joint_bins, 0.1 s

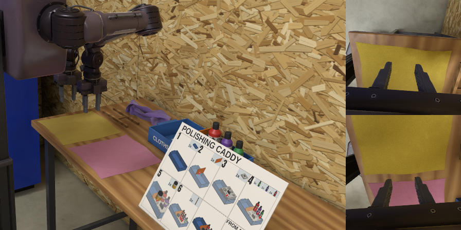R joints 91 1 -115 103 -65 -4 106, 332 44 125, 0 0 -100, 100 -9 0, 43. L joints 81 62 -113 117 -64 -17 47, 352 258 93, -1 0 -100, 100 -10 -1, 44. Torso joints 880. Base. Camera -624 -1384 846, 65 65 -39, 73 -68 8

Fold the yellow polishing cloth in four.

122 125 121 121 135 124 124 99 122 124 125 122 136 125 124 101 129 128 128 128
